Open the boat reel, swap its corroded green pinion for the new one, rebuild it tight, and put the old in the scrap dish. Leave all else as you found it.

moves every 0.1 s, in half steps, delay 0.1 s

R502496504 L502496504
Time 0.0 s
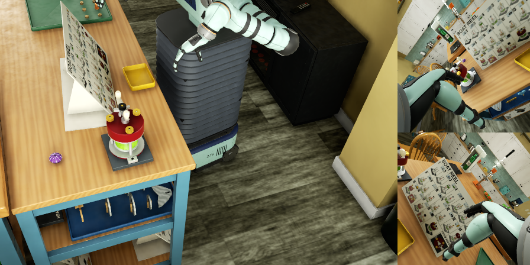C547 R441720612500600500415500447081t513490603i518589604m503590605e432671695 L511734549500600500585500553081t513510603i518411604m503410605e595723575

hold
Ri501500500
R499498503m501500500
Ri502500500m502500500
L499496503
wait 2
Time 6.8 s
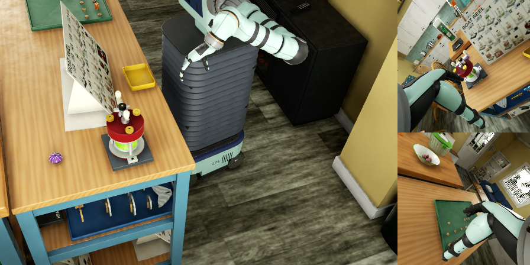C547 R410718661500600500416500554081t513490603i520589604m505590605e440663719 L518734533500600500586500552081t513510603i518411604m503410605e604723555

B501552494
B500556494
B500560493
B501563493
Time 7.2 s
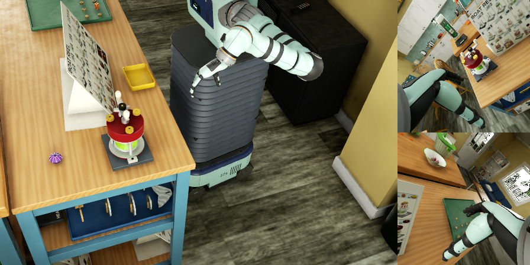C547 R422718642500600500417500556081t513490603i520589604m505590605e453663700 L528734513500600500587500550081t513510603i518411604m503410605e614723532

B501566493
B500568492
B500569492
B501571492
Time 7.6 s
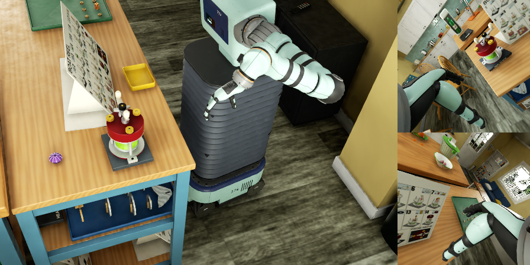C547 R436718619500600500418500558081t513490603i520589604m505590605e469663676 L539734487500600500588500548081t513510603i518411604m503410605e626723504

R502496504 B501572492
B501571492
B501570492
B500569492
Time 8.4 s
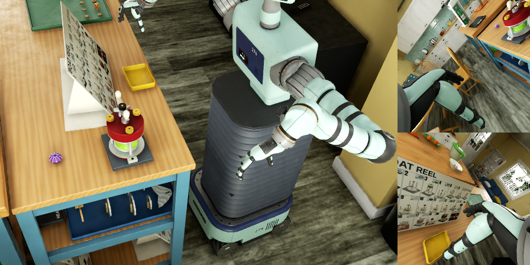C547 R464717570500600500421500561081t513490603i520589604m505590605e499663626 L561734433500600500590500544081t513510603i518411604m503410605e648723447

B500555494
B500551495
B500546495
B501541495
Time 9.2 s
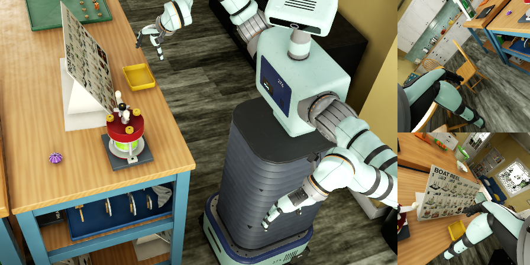C547 R481717538500600500423500564081t513490603i520589604m505590605e516663595 L573735398500600501591500541081t513510603i518411604m503410605e660723412

B500512499
B500506499
hold
hold
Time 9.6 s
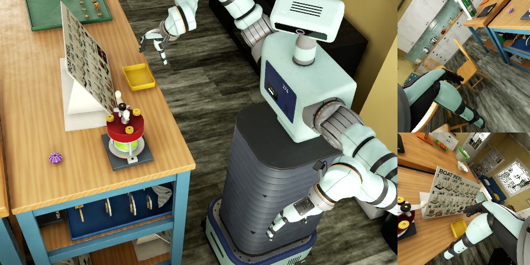C547 R483717534500600500423500564081t513490603i520589604m505590605e518663592 L574734395500600500591500541081t513510603i518411604m503410605e661723408

hold
hold
hold
R485498481500498500500t500503501i500494501m500496500
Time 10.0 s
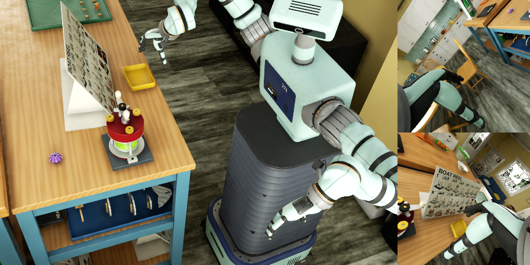C547 R482717535500600500423500564081t513490603i520589604m505590605e518663592 L574734395500600500591500541081t513510603i518411604m503410605e661723408

R467498463500496500500t500509501i500488501m500491500
R462500457500494500500t500511501i500486501m500488500
R461504455498494501500t500512500i500488500m500488500
R464514456498494501500t500511500i500489500m500488500
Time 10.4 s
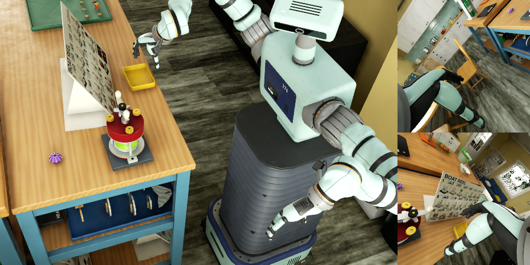C547 R475718526500600501421500562066t513499605i520576606m505580605e514666582 L574734395500600500591500541081t513510603i518411604m503410605e661723408

R468522460498494501500t500512500i500489500m500488500
R470530464498494501500t500513500i500490500m500488500
R472538467498494501500i500495500m500495500
R475544473498494501500t500504500i500497500m500495500
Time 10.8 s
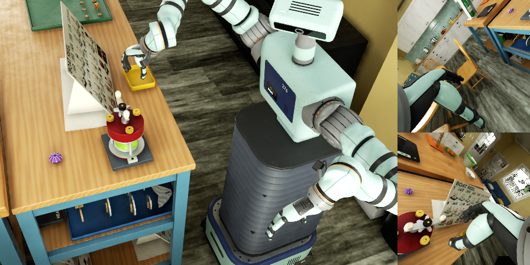C547 R468724517501600500419500558039t513513605i520563606m505565605e509672574 L574734395500600500591500541081t513510603i518411604m503410605e661723408

R478548475498494501500t500499500m500499500
R479550477498494501500t501509499i500494499m500494499e476540476
R482546478499494503500t500501500i500499500m500498500e476542476
R484538481t500510498i500496499m500495499
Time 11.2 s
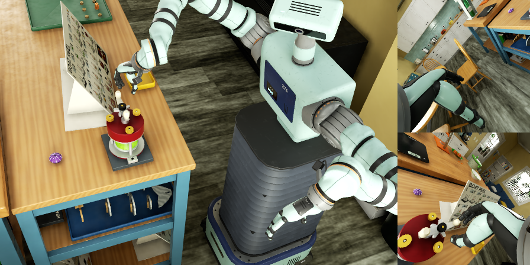C547 R462735511501600500416500555030t513518604i520559605m505561605e504680568 L574734395500600500591500541081t513510603i518411604m503410605e661723408

R489528488498498501500t499498500i500503500m500501500
R495516494
R498504501500498500500
hold
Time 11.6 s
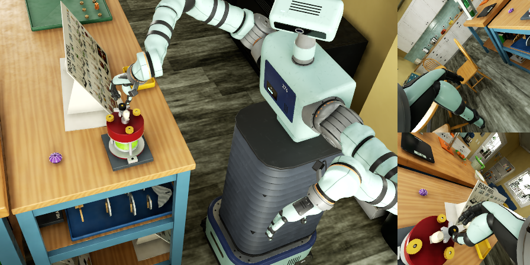C547 R460741508500600500415500553030t512519604i520561605m505561605e502683566 L574734395500600500591500541081t513510603i518411604m503410605e661723409

hold
R501496502
hold
hold
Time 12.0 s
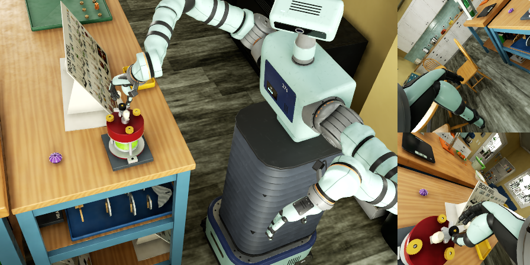C547 R460741507500600500415500553032t512517604i520562605m505561605e502683566 L574734395500600500591500541081t513510603i518411604m503410605e661723409

R502498504
R503496505
R500492513
R498488519498502501500
R498490514
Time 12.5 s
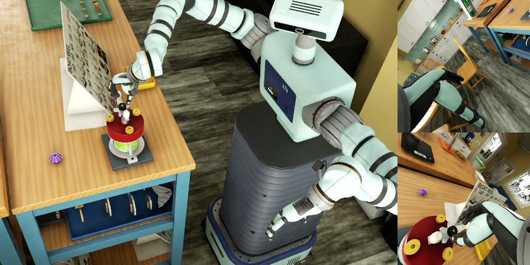C547 R460740509500600500415500553032t512517604i520562605m505561605e502683568 L574734395500600500591500541081t513510603i518411604m503410605e661723409

hold
R502496504
hold
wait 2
R501518506
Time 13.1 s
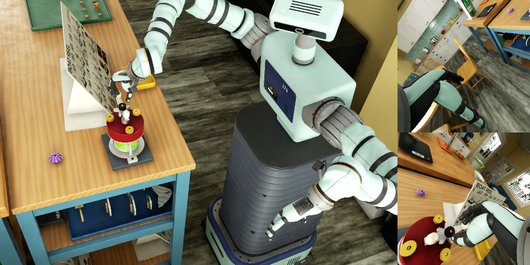C547 R460740510500600500415500553032t512517604i520562605m505561605e503682568 L574734395500600500591500541081t513510603i518411604m503410605e661723409

R503536505
R501538502
R501532502500498500500t500503500i500498500m500498500
R502520504t500505500i500496500m500496500
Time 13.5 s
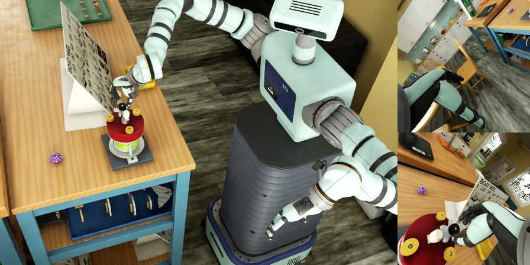C547 R460747510500600500415500553032t512518604i520562605m505561605e501686568 L574734395500600500591500541081t513510603i518411604m503410605e661723409

R502508504500500500500i500496500m500496500
R502502504t500504500i500496500m500496500
Rt500504500i500496500m500496500
Ri500496500m500496500
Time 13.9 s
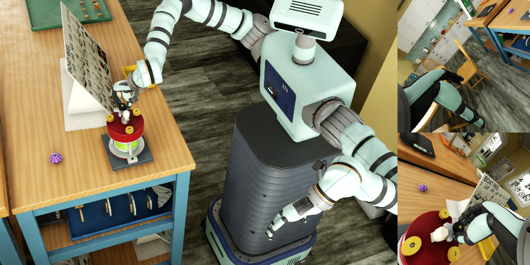C547 R460750510500600500415500553021t513523604i520557605m505556605e500687568 L574734395500600500591500541081t513510603i518411604m503410605e661723409

Rt501503499i500498499m500499499
Rt501513496i499495498m500495498
Rt502521492i499491497m500491496
R501496502500496500500t503527489i498487496m499488495
R502496504500472500500t504532484i498483494m499484493
R502496504500442500500t504533483m499483492
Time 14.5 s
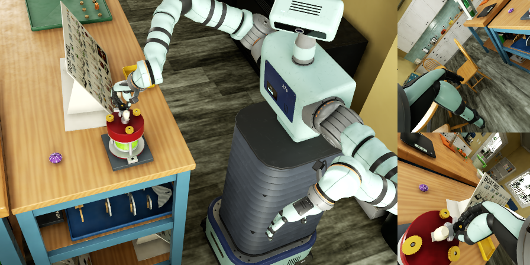C547 R460750510500600500415500552017t513526604i520555605m505555604e500687568 L574734395500600500591500541081t513510603i518411604m503410605e661723409

R500496504499412498500t504535481i497481493m500481491
R500496504497392499500t503533483m500482492
R502496504497386499500t502528487i498485495m499486494
R502498504500384500500t501522491i499489497m497488495
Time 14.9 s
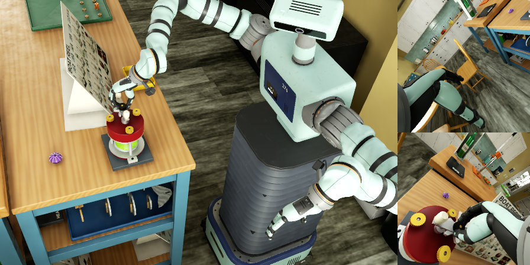C547 R460750511500600500402500481016t513526604i520554605m508555605e497697591 L574734395500600500591500541081t513510603i518411604m503410605e661723409

R502498504500382500500t500515495i499493498m498492497
R502498504499384498500t500511497i498495499m499494498
R500498504499384498500t500507498i499496499m499495498
R499498503497386499500t500504499i499497499m500497499
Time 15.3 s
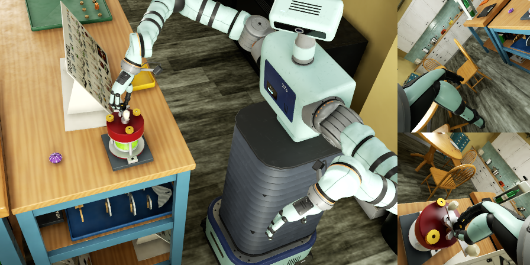C547 R460749511500600501453501412017t513526604i520555605m505555605e496708600 L574734395500600500591500541081t513510603i518411604m503410605e661723409

R501498502496404497500t500502500i500499500m500499500
R503498501498430496500t499500500i501500500m501500500
R504498503499488498500t499500500i500501500m500501500
R504498503500546500500t499499500i500501500m500502500
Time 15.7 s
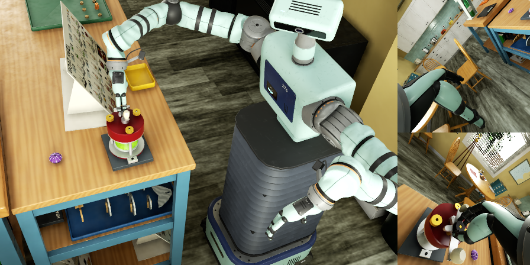C547 R459749511501600500512500401020t514524604i521556605m506556605e494714595 L574734395500600500591500541081t513510603i518411604m503410605e661723409

R505498504503586501500t500498500i500502500m500503500
R504498503500606500500t500497500i500503500m500503500
R503496501498614501500t500498499m500502499
R503496501500616500500t500498500e505440470
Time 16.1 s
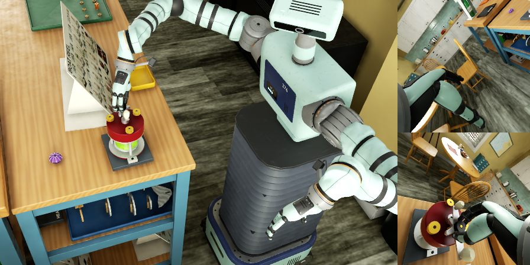C547 R460750511500600501447501415025t513522604i521559605m506560605e497704600 L574734395500600500591500541081t513510603i518411604m503410605e661723409

R502496499500616500500t500498500i499500500m500499500
R501496497498618501500
R500496500501618502500
R501496502503614501500t500502500i500497500m500498500
